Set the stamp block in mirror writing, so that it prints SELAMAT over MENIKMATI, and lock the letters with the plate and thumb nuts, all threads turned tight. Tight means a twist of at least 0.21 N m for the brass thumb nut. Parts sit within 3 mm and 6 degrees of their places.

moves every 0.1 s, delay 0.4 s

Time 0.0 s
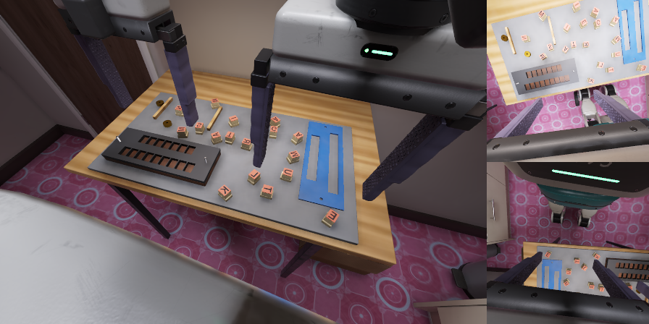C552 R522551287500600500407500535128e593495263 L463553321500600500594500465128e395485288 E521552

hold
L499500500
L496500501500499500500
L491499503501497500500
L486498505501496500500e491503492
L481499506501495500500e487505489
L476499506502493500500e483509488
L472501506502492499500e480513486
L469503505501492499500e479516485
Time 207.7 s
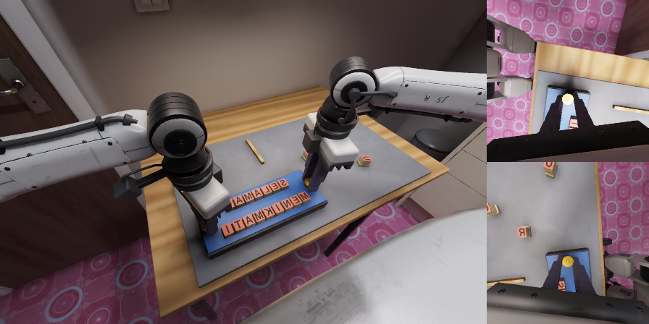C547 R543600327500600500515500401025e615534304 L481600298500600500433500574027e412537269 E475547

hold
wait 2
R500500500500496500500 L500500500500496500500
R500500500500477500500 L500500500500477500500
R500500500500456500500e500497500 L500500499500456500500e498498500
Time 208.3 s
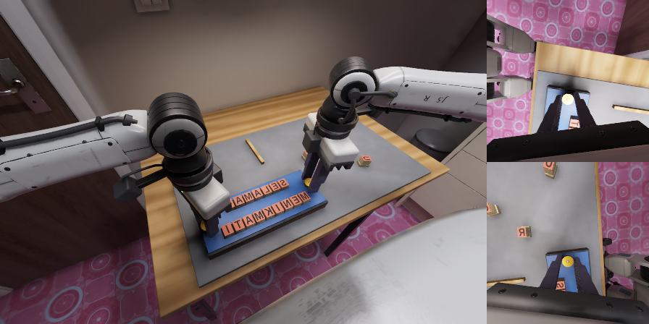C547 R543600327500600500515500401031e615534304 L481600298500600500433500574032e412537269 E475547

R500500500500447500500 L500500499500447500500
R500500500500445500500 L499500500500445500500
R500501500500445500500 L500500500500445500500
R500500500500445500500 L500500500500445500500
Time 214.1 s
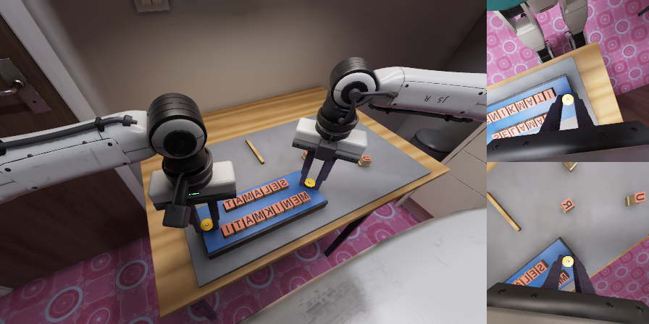C547 R543601327500600500582500443025e615534304 L481601298500600500400500502027e412538269 E475547

hold
hold
L500500500500500500500
hold
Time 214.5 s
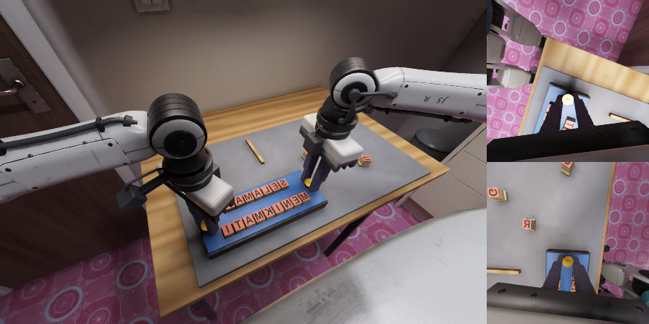C547 R543601327500600500525500403025e615533304 L481601298500600500426500567027e412537269 E475547

R500500500500500500510 L500500500500500500510
R500500500500500500506 L500500500500500500505
hold
hold
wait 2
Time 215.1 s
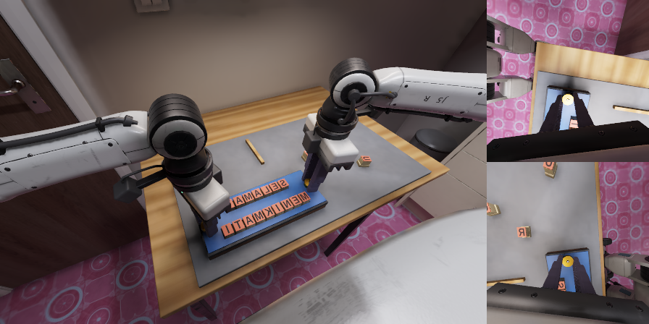C547 R543601327500600500515500401025e615533304 L481601298500600500433500574030e412537269 E475547

R500500500500496500500 L500500500500496500500
R500500500500477500500 L500500500500476500500
R500500500500456500500 L500500500500456500500
R500500500500447500500 L500500500500447500500e500500500
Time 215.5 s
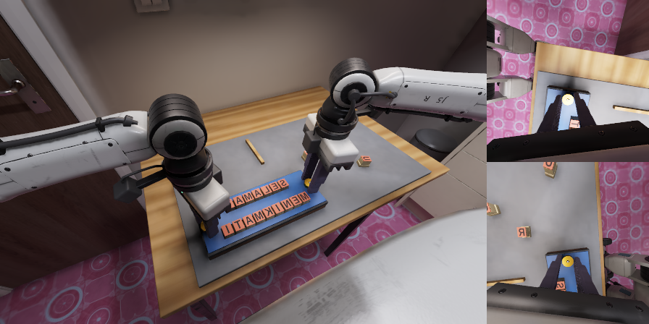C547 R543601327500600500516500401031e615533304 L481601298500600500433500574032e412537269 E475547

R500500500500445500500 L500500500500445500500
R500500500500445500500 L500500500500445500500
R500500500500445500500 L500500500500445500500
R500500500500445500500e500497500 L500500500500445500500e501499501
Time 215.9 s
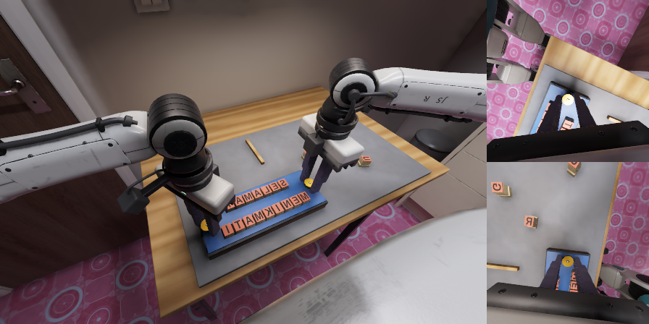C547 R543601327500600500557500418031e615534304 L481601298500600500407500537032e412538269 E475547

R500500500500445500500 L500500500500445500500
R500500501500445500500 L500500500500445500500
R500500500500445500500 L500500500500445500500
R500500500500445500500 L500500500500446501500
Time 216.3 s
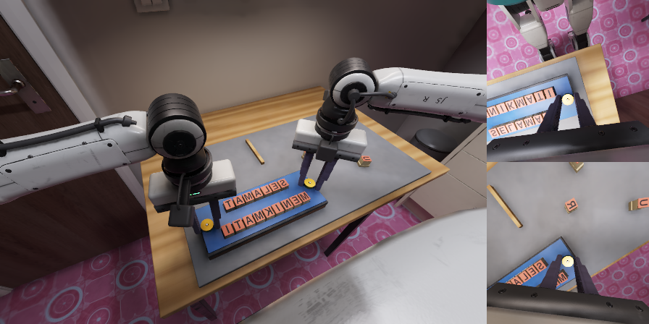C547 R543601326500600500599500489031e615533304 L481601298500600500411500455032e412538269 E475547

R500500500500445500500 L500500500500446501500e502500501
R500500500500445500500 L500500500500445500500
R500500500500445500500 L500500500500445500500e500500500
R500500500499445500500 L500500500500445500500
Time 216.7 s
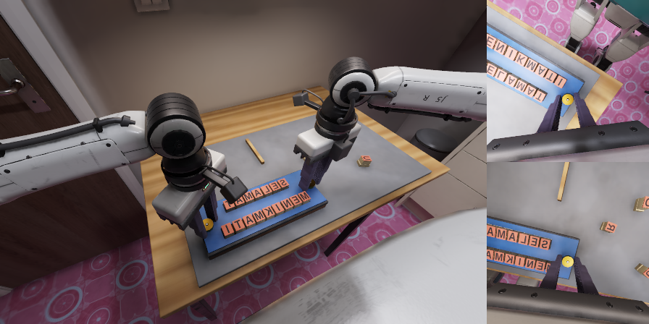C547 R543600327500600500574500567031e615533304 L481600298500600500475500403032e412539269 E475547

R500500500499446500500 L500500500500445500500
R500500500500446500500 L500500500500445500500e500502500
R500500500500445500500e501497499 L500500500500445500500e499500500
R500500500500445500500 L500500500500445500500
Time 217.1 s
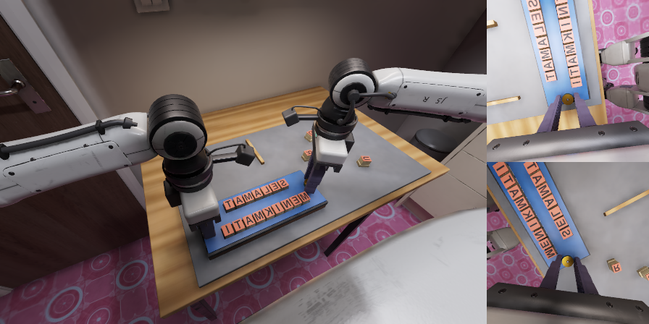C547 R543601327500600500509499600031e615534304 L481601298500600500546500411032e412539269 E475547

R500500500500445500500 L500500500500445500500
R500500500500445500500 L500500500500445499500
R500500500500445500500 L500500500500445500500e498501499
R500500500500445500500 L500500500500445500500
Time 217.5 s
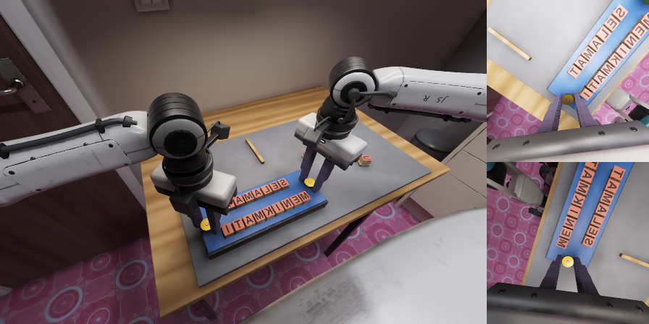C547 R543600327500600500425500566031e615533304 L481600298500600500599500487032e412539269 E475547

R500500500500445500500 L500500500500445500500
R500500500500445500500 L500501500500445500500
R500500500500449500469e499497501 L500500500500449500468e501504500
R500500500500469500500 L500500500500469500500
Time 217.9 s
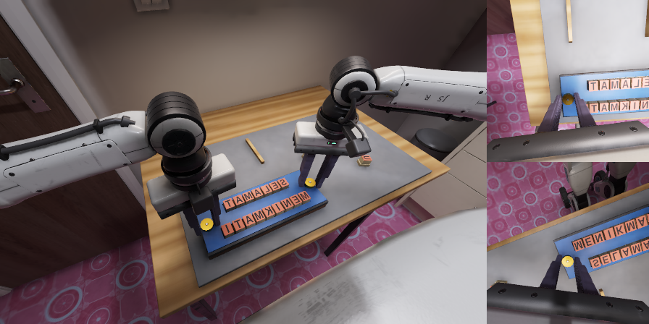C547 R543600327500600500400500498031e615533304 L481600298500600500582500557032e412540269 E475547

R500500500500489500500 L500500500500490500500
hold
hold
R500500500
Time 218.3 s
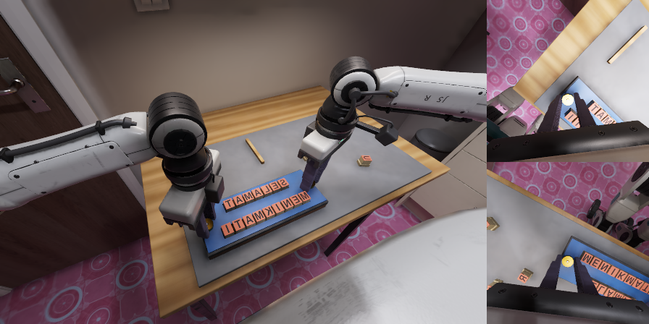C547 R543600327500600500438500422031e615533304 L481600298500600500509500600032e412543269 E475547

hold
hold
R500500500500524500500 L500500500500523500500
R500500500500547500500 L500500500500547500500e499496500
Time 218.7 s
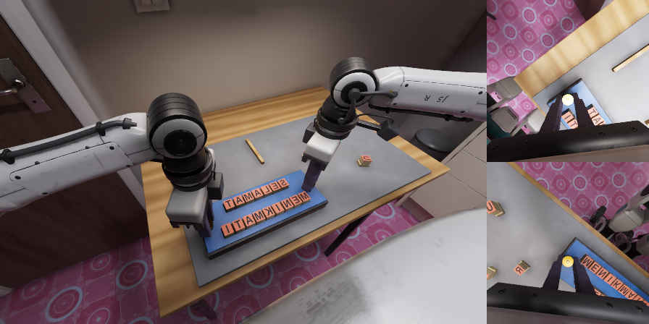C547 R543601327500600500441500419025e615533304 L481601298500600500505500600027e412543269 E475547

R500500500500554500500 L500500500500554500500
R500500500500555500500 L500500500500555500500
R500500500500555500500 L500500500500555500500
R500500500500555500500 L500500500500555500500e499495500
R500500500500555500500 L500500500500555500500
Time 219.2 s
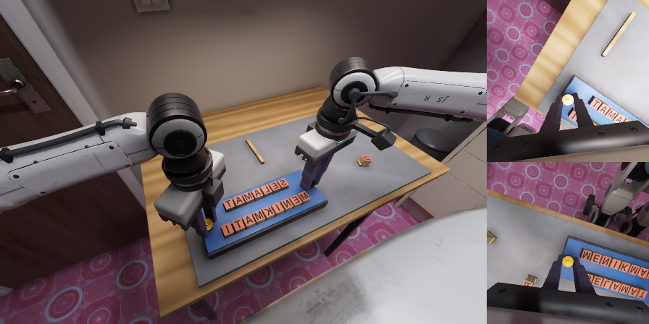C547 R543601327500600500407500463025e615533304 L481601298500600500557500582027e412541269 E475547

R500500500500555500500e499497501 L500500500500555500500e499499500
R500500500500555500500 L500500500500555500500
R500500500500555500500 L500500500500555500500
R500500500500555500500 L500500500500555500500e499494500
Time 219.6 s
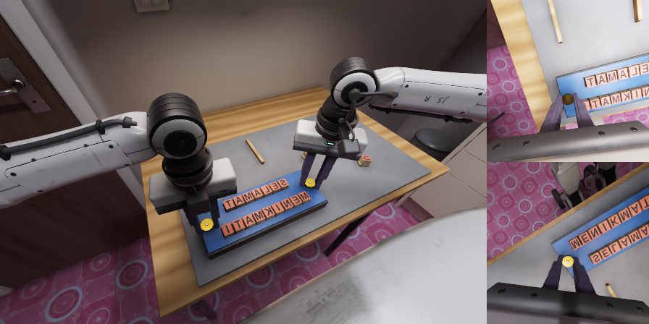C547 R543601327500600500411500545025e615534304 L481601298500600500599500511027e412540269 E475547

R500500500500555500500 L500500500500555500500
R500500500500555500500 L500500500500555500500
R500500500500555500500e499498500 L500500500500555500500
R500500500500555500500 L500500500500555500500
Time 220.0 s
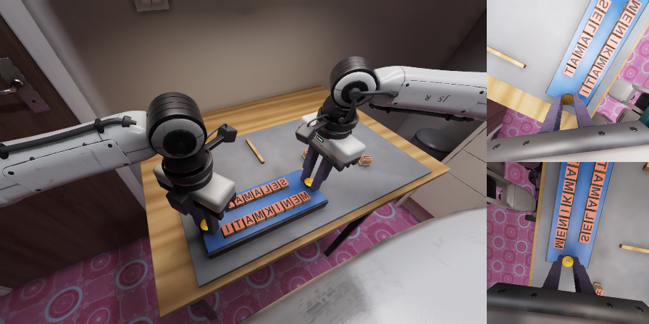C547 R543600327500600500475500597025e615533304 L481600298500600500574500433027e412538269 E475547

R500500500500555500500 L500500500500555500500
R500500500500555500500 L500500500500555500500
R500500500500555500500 L500500500500555500500
R500500500500555500500e500497500 L500500500500555500500e499500500
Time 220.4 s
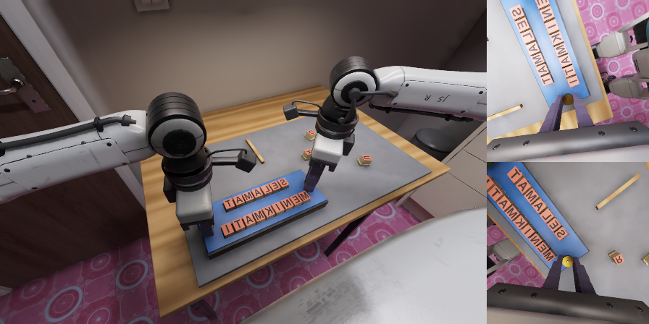C547 R543600327500600500556500583025e615533304 L481601298500600500499500400027e412538269 E475547

R500500500500555500500 L500500500500555500500
R500500500500555500500 L500500500500555500500e500496500
R500500500500555500500 L500500500500555500500
R500500500500555500500 L500500500500555500500
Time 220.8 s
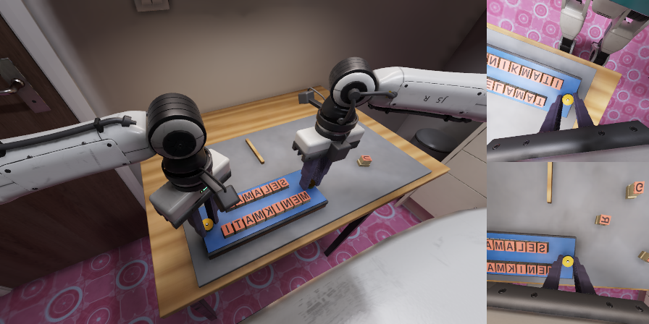C547 R543600327500600500599500514025e615533304 L481600298500600500424500434027e412538269 E475547

R500500500500555500500 L500500500500555500500
R500500500500555500500 L500500500500555500500
R500500500500551500500 L500500500500551500500
R500500500500532500500 L500500500500531500500
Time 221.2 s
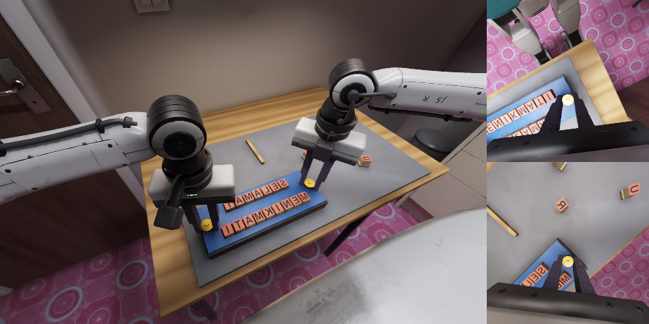C547 R543601327500600500582500443025e615533304 L481601298500600500400500503027e412538269 E475547

L500500500500511500500
hold
R500500500500500500500
R500500500500500500510 L500500500500499500510
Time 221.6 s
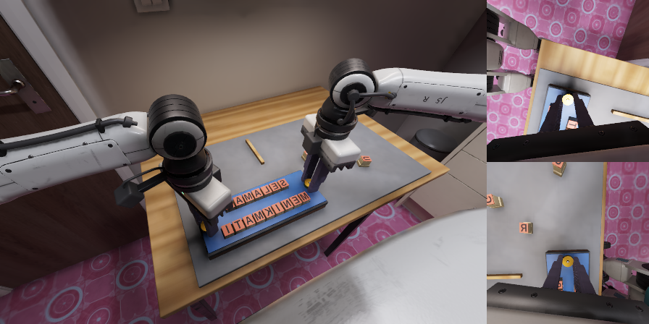C547 R543601327500600500519500402025e615534304 L481601298500600500430500571027e412538269 E475547

R500500500500500500506 L500500500500499500505
L500500500500500500500
hold
hold
hold
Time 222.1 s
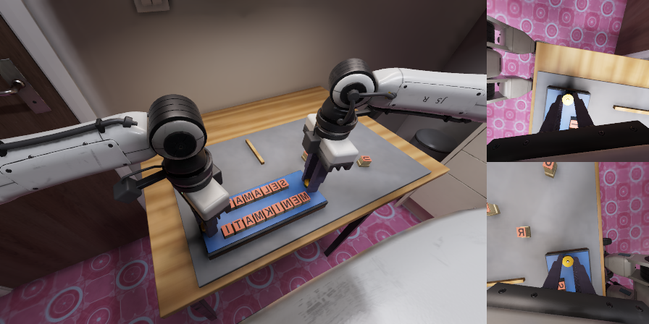C547 R543601327500600500515500401025e615534304 L481601298500600500433500574027e412538269 E475547

R500500500500496500500 L500500500500496500500
R500500500500477500500 L500500500500476500500e500498500
R500500500500456500500 L500500500500456500500
R500500500500447500500 L500500500500447500500
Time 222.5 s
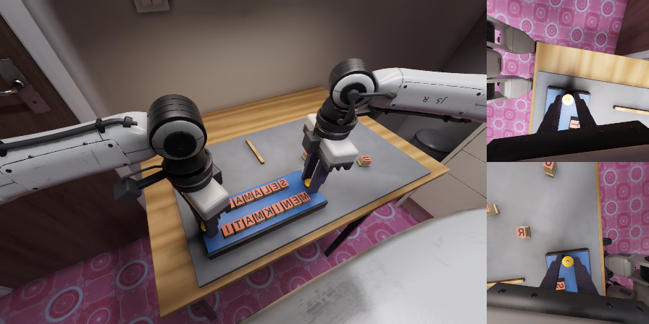C547 R543601327500600500515500401031e615534304 L481601298500600500433500574032e412538269 E475547

R500500500500445500500 L500500500500445500500e500500500
R500500500500445500500 L500500500500445500500
R500500500500445500500 L500500500500445500500
R500500500500445500500 L500500500500445500500
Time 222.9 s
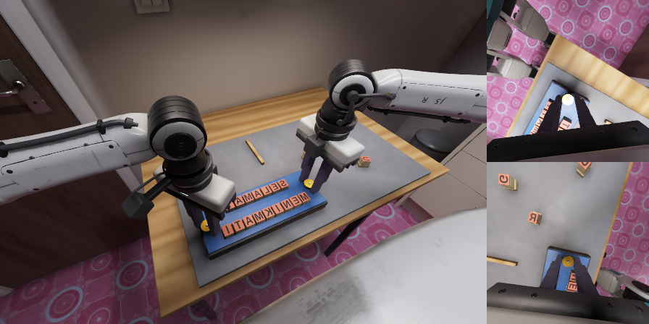C547 R543601327500600500557500418031e615534304 L481601298500600500407500537032e412538269 E475547

R500500500500445500500e501497499 L500500500500445501500e500499501
R500500500500445500500 L500500500500445501500
R500499500500445501500 L500500500500446500500
R500500500500445500500 L500500500500446500500
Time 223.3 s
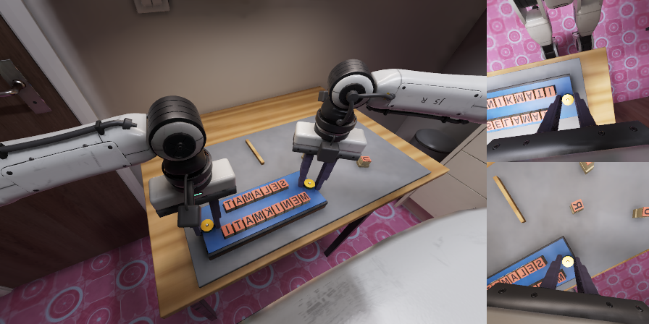C547 R543601327500600500600500499031e615534304 L481601298501600500416500445032e412539269 E475547

R500500500500445500500 L500500500500445500500e500500500
R500500500500445500500 L500500500500445500500
R500500500500445500500 L500500500500445500500
R500500500500445500500 L500500500500445500500
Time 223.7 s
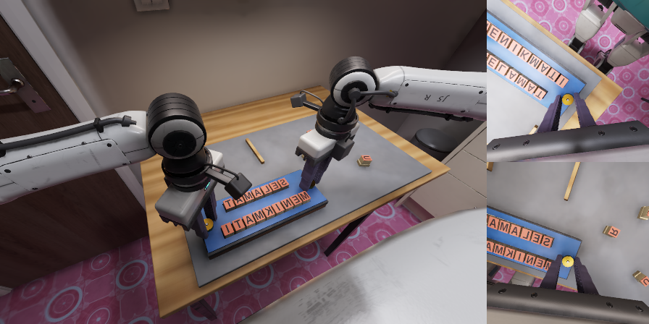C547 R543600327500600500567500574031e615533304 L481601298500600500485500401032e412539269 E475547

R500500500500445500500e500497500 L500500500500445500500e499499500
R500500500500446500500 L500500500500445500500
R500500500500446500500 L500499500500445500500
R500501500499445500500 L500500500500445500500
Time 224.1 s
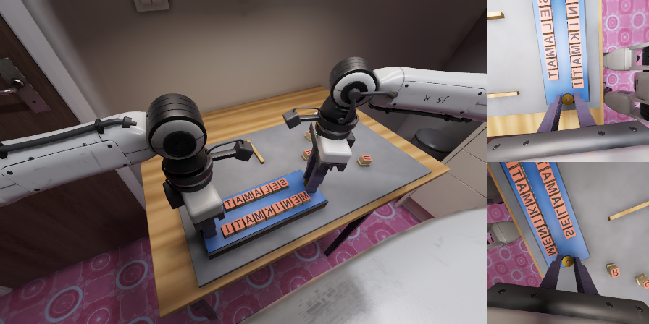C547 R543600327500600500488500599031e615534304 L481601298500600500564500423032e412539269 E475547

R500500500500445500500 L500500500500445500500
R500500500500445500500 L500500500500445499500
R501500500500445499500 L500500500500445499500e498501499
R500500500500445500500e499498500 L500500500500445500500
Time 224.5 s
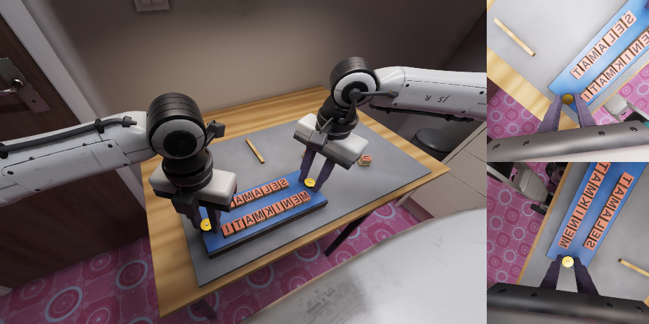C547 R543600327500600500418500557031e615533304 L481600298500600500600500497032e412540269 E475547

R499500500500445500500 L500500500500445500500
R500500501500445500500 L500501500500445500500
R500500500500449500469 L500501500500449500468
R500500500500469500500 L500500500500469500500
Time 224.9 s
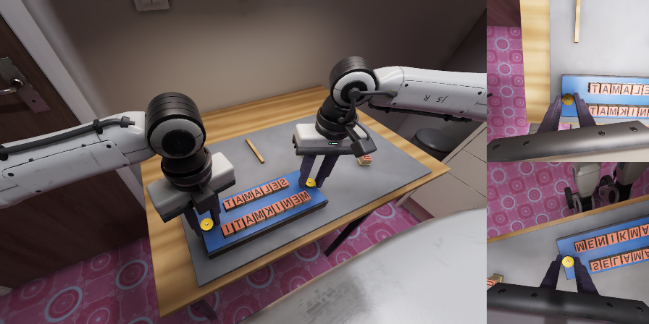C547 R543600326500600500401500487031e615534304 L481600298500600500576500565032e412540269 E475547

R500500500500489500500 L500499500500490500500
L500500500
hold
hold
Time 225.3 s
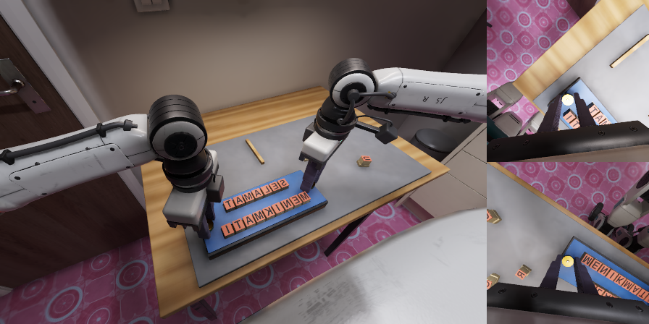C547 R543601327500600500438500422031e615534304 L481601298500600500509500600029e412542269 E475547

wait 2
R500500500500524500500 L500500500500523500500
R500500500500547500500e500497500 L500500500500547500500e499499500
R500500500500554500500 L500500500500554500500
R500500500500555500500 L500500500500555500500e499495500
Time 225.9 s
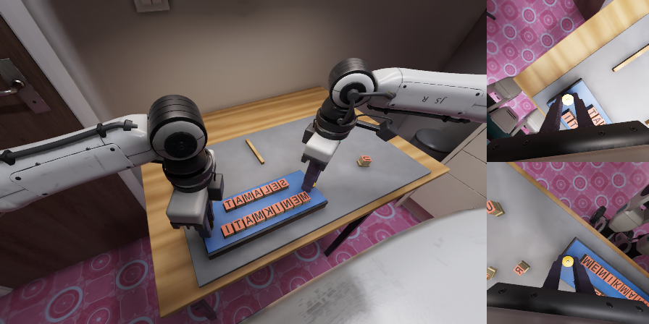C547 R543601327500600500441500419025e615534304 L481601298500600500505500600027e412542269 E475547

R500500500500555500500 L500500500500555500500
R500500500500555500500 L500500500500555500500
R500500500500555500500 L500500500500555500500
R500500500500555500500 L500500500500555500500
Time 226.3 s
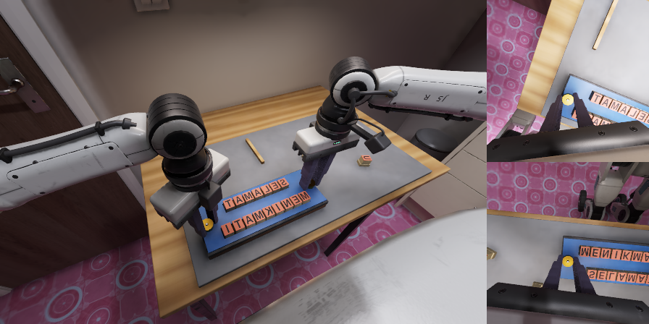C547 R543601327500600500401500484025e615533304 L481601298500600500573500568027e412541269 E475547

R500500500500555499500 L500500500500555500500
R500500500500555499500 L500500500500555500500e499495500
R500500500500555500500e499498500 L500500500500555500500
R499500500500555500500 L500500500500555500500
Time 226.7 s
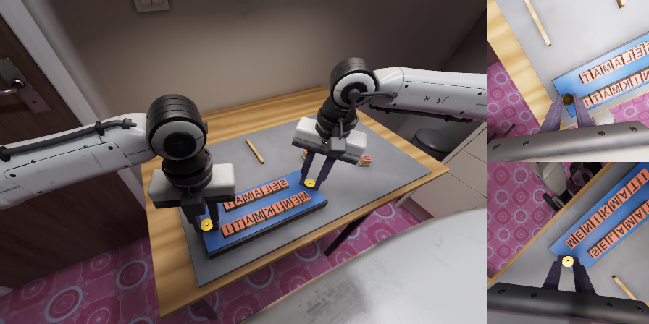C547 R543601327500600500422500563025e615534304 L481601298500600500600500490027e412540269 E475547

R499500500500555500500 L500500500500555500500
R499500500500555500500 L500500500500555500500
R500500500500555500500 L500500500500555500500
R500500500500555500500e500497500 L500500500500555500500e499500500
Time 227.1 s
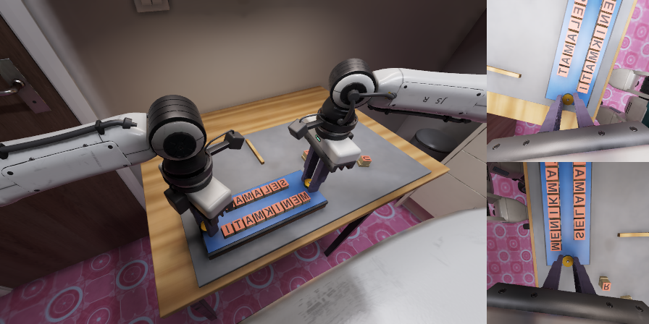C547 R543601327500600500485500599025e615534304 L481601298500600500567500426027e412539269 E475547

R500500500500555500500 L500500500500555500500
R500500501500555500500 L500500500500555500500
R500500501500555500500 L500500500500555500500
R500500501500555500500 L500500500500555500500e499494500
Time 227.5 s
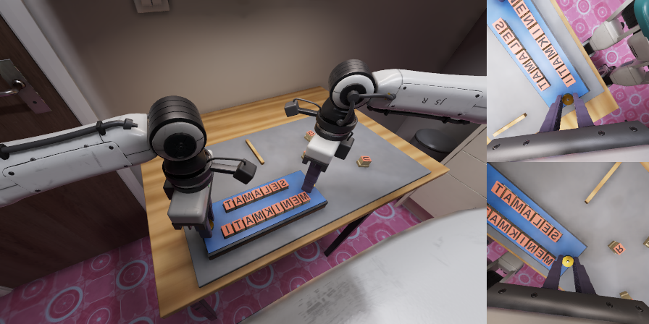C547 R543601327500600500572500570025e615534304 L481601298500600500478500402027e412539269 E475547

R500500501500555500500e499499500 L500500500500555500500
R500500501500555500500 L500500500500555500500
R500500501500555500500 L500500500500555500500
R500500501500555500500 L500500500500555500500
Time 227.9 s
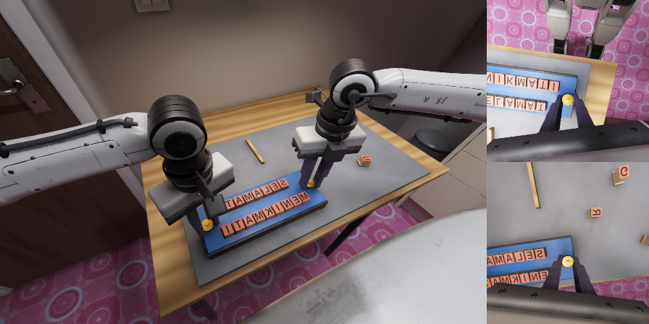C547 R543601327500600500600500503025e615534304 L481601298500600500418500443027e412539269 E475547

R500500501500555499500 L500500500500555500500
R500500500500551500500 L500500500500551500500
R500500500500532500500 L500500500500531500500
L500500500500511500500
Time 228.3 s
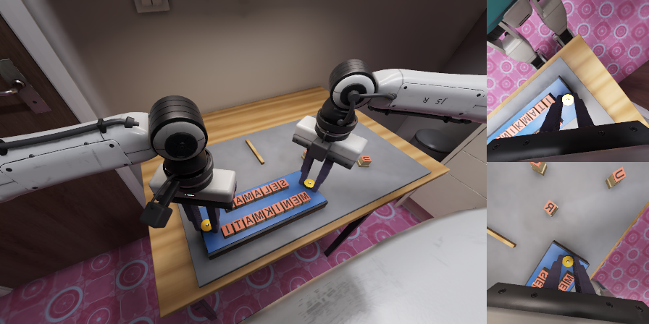C547 R543601327500600500569500427025e615534304 L481601298500600500403500523027e412537269 E475547

hold
R500500500500500500500
R500500500500500500510 L500500500500500500510
R500500500500500500506 L500500500500500500505
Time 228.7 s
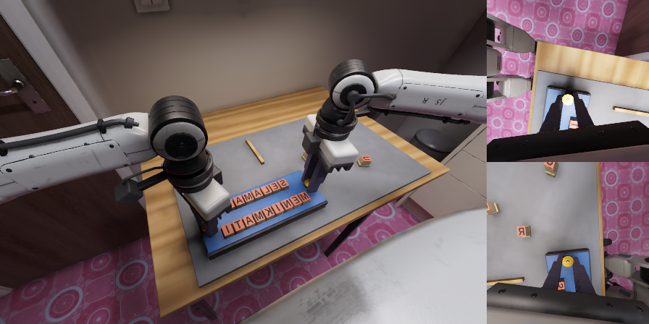C547 R543601327500600500516500401025e615534304 L481601298500600500433500574027e412537269 E475547

hold
hold
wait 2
R500500500500496500500e500496500 L500500500500496500500e500500501
R500500500500477500500 L500500500500476500500e500500500
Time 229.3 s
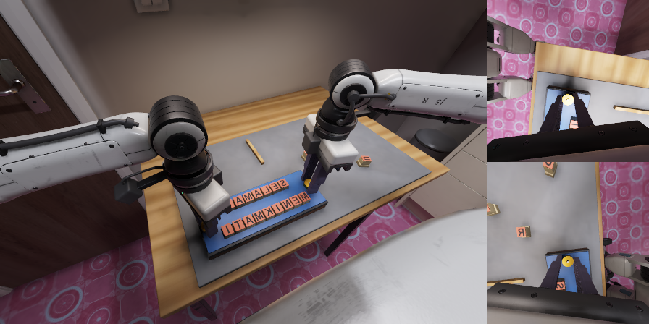C547 R543601327500600500516500401035e615534304 L481601298500600500433500574031e412537269 E475547

R500499500500456500500 L500499500500455500500
R501500500500447500500 L500499500500447500500
R501500500500445500500 L500500500500446500500
R500500500500445500500 L500500500500445500500e500500500
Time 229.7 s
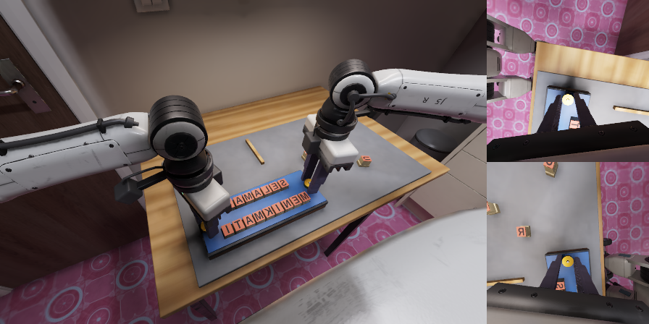C547 R543601327500600500518500402031e615533304 L481601298500600500431500573032e412537269 E475547

R500500500500445500500 L500501500500445500500
R500500500500445500500 L500501500500445500500
R500500501500445500500 L500500500500445500500
R500500501500445500500 L500500500500445500500e500499500
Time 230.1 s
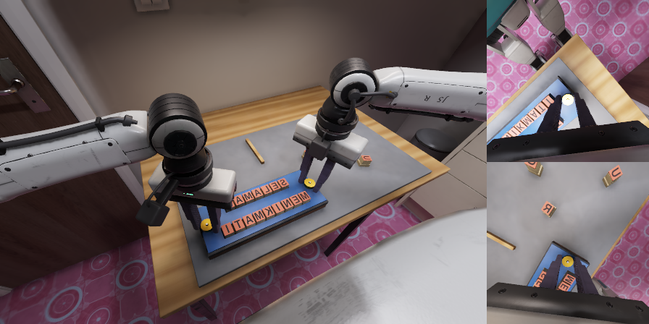C547 R543601327500600500580500440031e615533304 L481601298500600500400500506032e412538269 E475547

R500500500500445500500 L500500500500445500500
R500500500500445500500e500498499 L500500500500445500500
R500500500500445500500 L500500500500445500500
R500500500500445501500 L500500500500445500500
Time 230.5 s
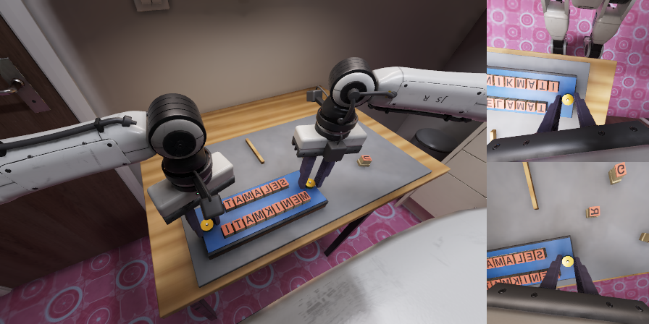C547 R543601327500600500595500531031e615533304 L481601298500600500437500422032e412538269 E475547

R500501499500445500500 L500500500499445500500
R500500500500446500500 L500500500499445500500
R499500500499445500500 L500500500500445500500e502500501
R500500500499445500500e500497500 L500500500500446501500e500498501
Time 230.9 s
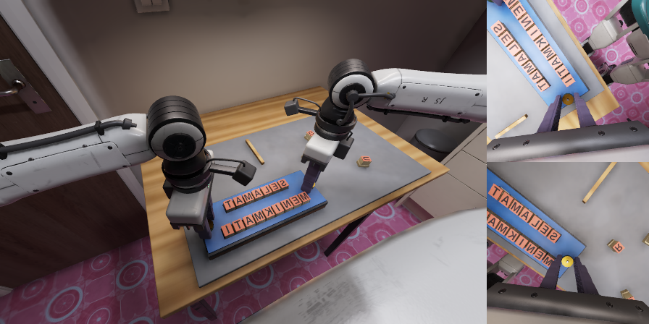C547 R543601327500600500540500592031e615534304 L481602298500600500517500401032e412539269 E475547

R500500500500445500500 L500500500500446500500
R500499500500445500500 L500499500500445500500
R500500500500445500500 L500500500500445500500
R500500500500446500500 L500501500500445500500
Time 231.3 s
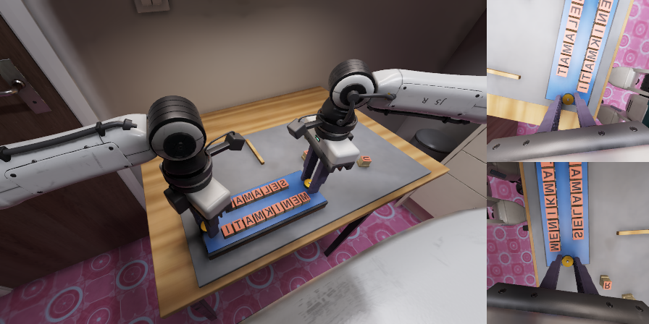C547 R543601327500600500458501591031e615533304 L481601298500600500585500447032e412539269 E475547

R500500500500446500500 L500500499500445500500e501502500
R500500500500445500500 L500500500500445500500
R500500500500445500500 L500500500500445500500e500501500
R500500500500445500500 L500500500500445500500
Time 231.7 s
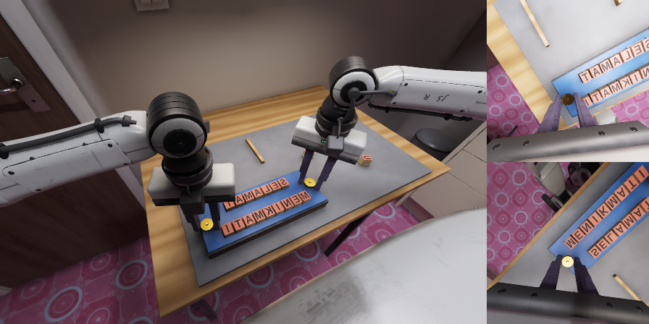C547 R543600327500600500404500529031e615533304 L481600298500600500596500528032e412541269 E475547

R500500500500449500469e500499499 L500500500500449500468
R500500500500468500500 L500500500500469500500
L500500500500489500500
hold
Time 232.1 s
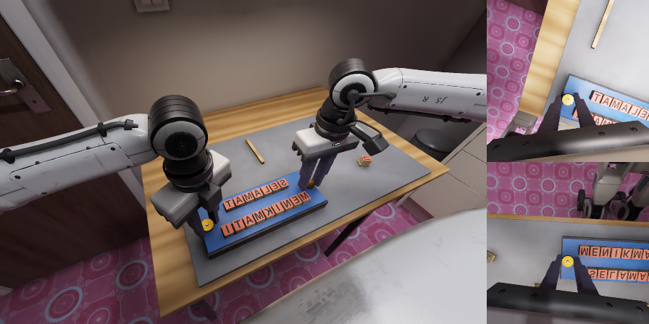C547 R543601327500600500410500457031e615534304 L481601298500600500552500586032e412541269 E475547

R500500500500500500500
hold
hold
hold
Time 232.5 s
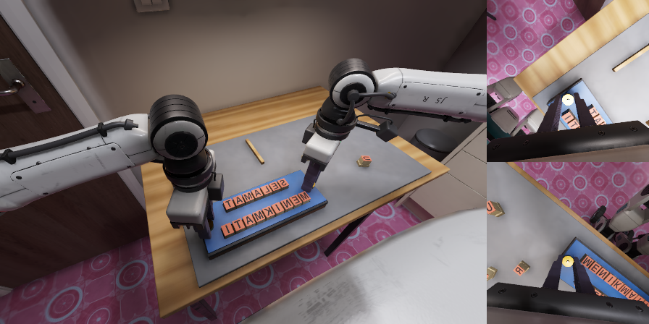C547 R543601327500600500441500419025e615534304 L481601298500600500504500600029e412542269 E475547

R500500500500524500500 L500500500500524499500
R500500500500548500500 L500500500500548499500
R500500500500556500500 L500500500500556500500
R500500500500556500500e500497500 L500500500500556500500e501499501
R500500500500556500500 L500500500500556500500e498493500
